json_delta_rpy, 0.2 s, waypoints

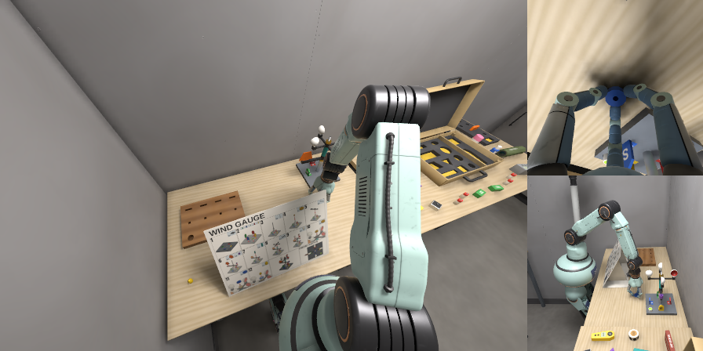R 416 -203 18, 0 0 -100, 99 16 0, 28, tips 0 -21 147, 20 12 147, -19 11 148. Base. Camera 43 189 771, 60 -17 -78, -27 -96 0

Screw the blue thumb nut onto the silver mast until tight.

{"arm": {"position": {"x": 0.0, "y": 0.0, "z": -1.1}, "grip": 0.08, "thumb": {"thumb_x": 0.0, "thumb_y": 6.9, "thumb_z": -4.1}, "index": {"index_x": -9.4, "index_y": -6.5, "index_z": -5.6}, "middle": {"middle_x": 10.5, "middle_y": -6.5, "middle_z": -6.6}}, "base": {"forward": -0.2, "left": 0.0, "turn_left": 0.0}}
